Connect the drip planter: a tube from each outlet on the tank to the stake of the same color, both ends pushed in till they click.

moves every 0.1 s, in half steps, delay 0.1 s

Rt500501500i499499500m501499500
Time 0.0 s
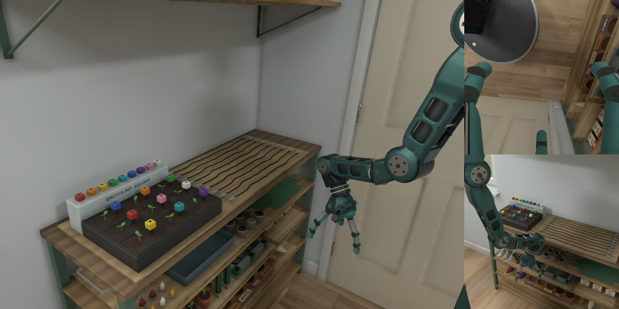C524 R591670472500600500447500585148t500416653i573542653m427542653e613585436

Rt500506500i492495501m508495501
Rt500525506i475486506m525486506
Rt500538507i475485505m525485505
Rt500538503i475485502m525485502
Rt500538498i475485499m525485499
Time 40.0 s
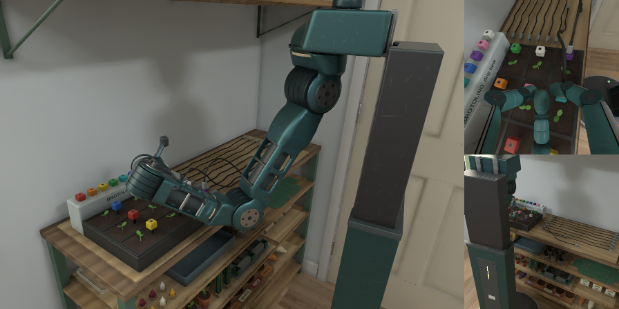C524 R455616453518569570563547438018t500484652i520511653m511494632e508615426

R508472572454486547500
R515472591461488546500
R521482604468492539500
R524494607476494527500
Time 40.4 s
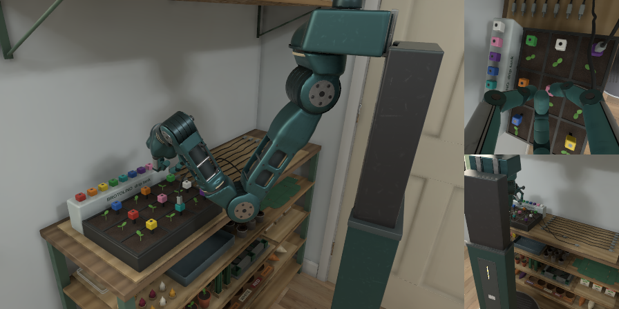C524 R452609468482591537552541425018t500484652i519511653m511494632e509618439

R530508606481498516500
R536520604480500510500
R540532598478502505500
R543544595476502499500
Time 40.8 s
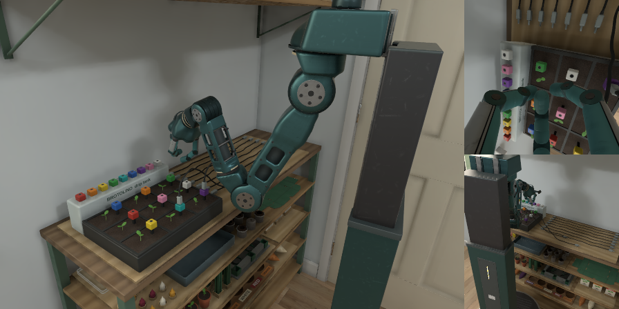C524 R458610491468592521548535420018t500484652i519511653m511494632e515621454

R544558586471502497500
R546568576464502497500
R546578565456502498500
R545588553448502500500
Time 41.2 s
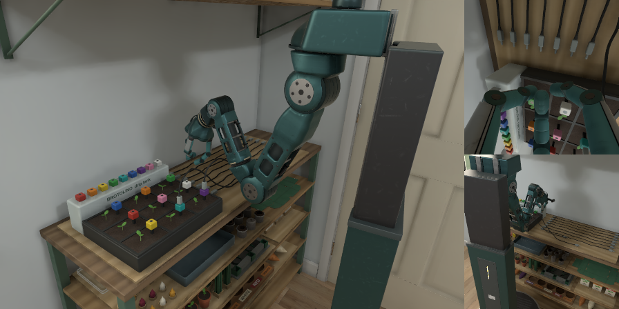C524 R467622509469595500547516413018t500484652i519511653m511494632e524621466

R542592535441500503500
R539586516440500507500
R546560490457502507500
R553532470479502502500
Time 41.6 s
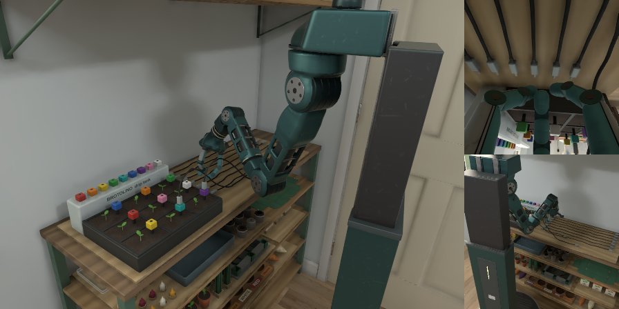C524 R476640516468586461547479414018t500484652i519511653m511494632e531621474

R551514462494500500500
R544506465
R526504479
R509502494
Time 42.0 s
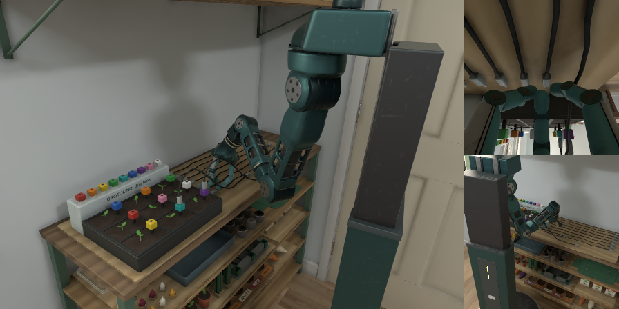C524 R486645510466582453547471416018t500484652i519511653m511494632e538624468

hold
hold
hold
R494502500494502491500
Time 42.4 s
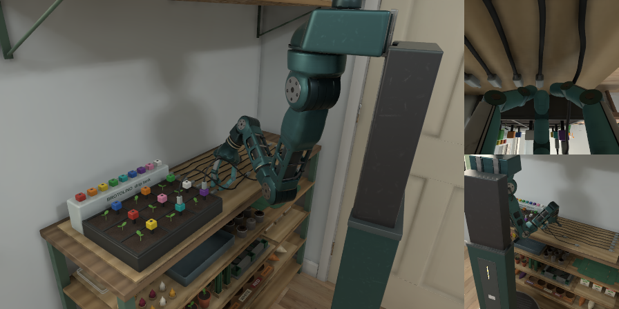C524 R488645508467582453547471416018t500484652i519511653m511494632e538624467

R489506500490504487500
R490510502492504486500
R494518500494502491500
R496520500
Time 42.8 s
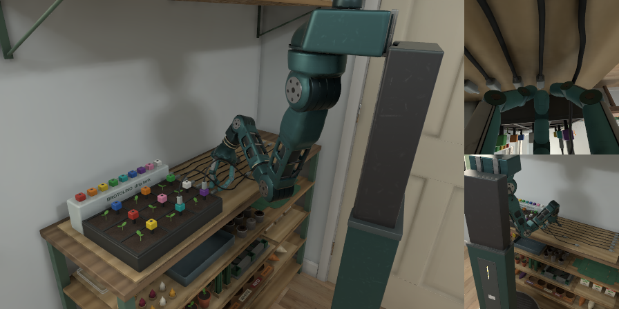C524 R487646508472582450543464417018t500484652i519511653m511494632e536623469

R500518500
R502512499
Rt500499501
hold
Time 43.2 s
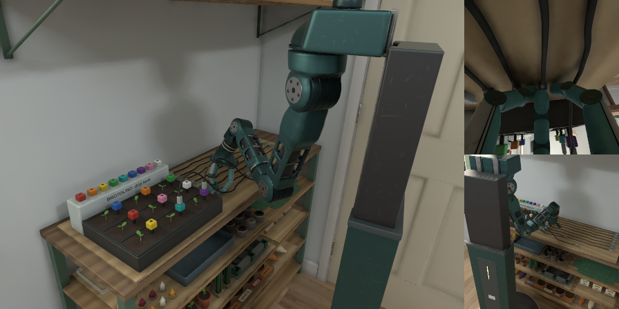C524 R486650508473582449542463417017t500485652i519511653m511494632e536623469

Rt500498502i499499499
R500502500499500498500t500497502i498499499
R500502500498500496500t500495503
R500502500496500495500t500494502i500500501
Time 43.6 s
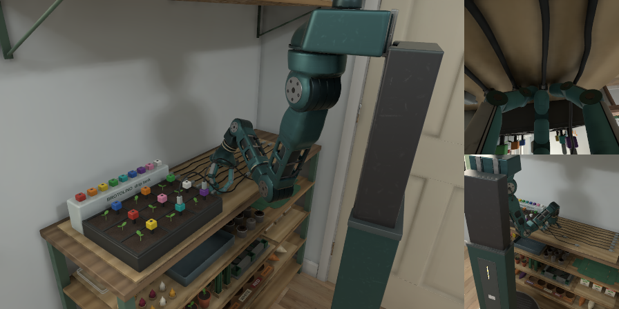C524 R486650508473582449542463417016t500486652i519511652m511494632e536623469

Rt500493502
Rt500492502i501500500
hold
R500500500
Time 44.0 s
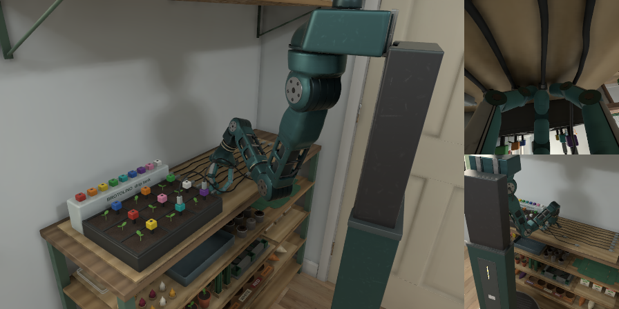C524 R486650508474581448541460418017t500485652i519511653m511494632e535623470

Rt500493502
R499502503t500494502
Rt500496502
Rt500498502
Rt500497501i488493499m505497489
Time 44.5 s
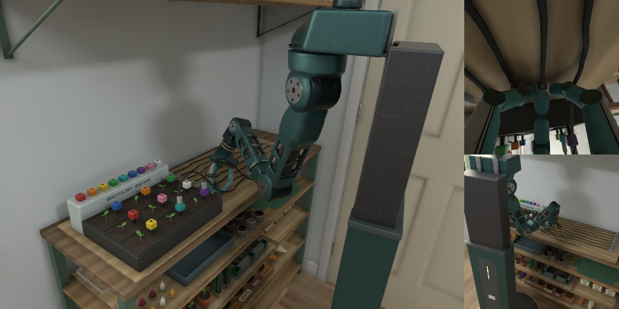C524 R486649508474581448541460418018t500483652i519511652m511494632e535623470

Rt500498500i479488487m508495485
Rt500514496i479488487m507496486
Rt500523492i480488485m504497487
Ri480489485m502499489
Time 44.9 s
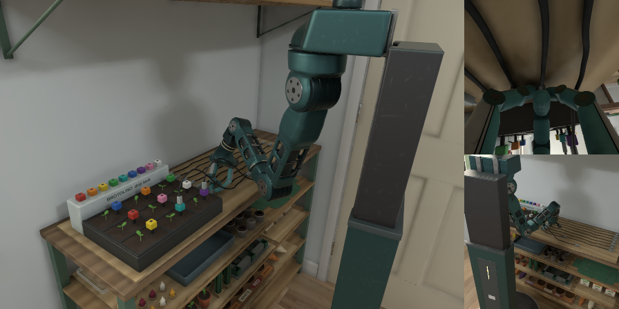C524 R486649508474581448541460418015t500483652i510506649m517490621e535623470

Rm501500490
Ri478487483m500500491
Rt500519490m499501491
Ri477487483
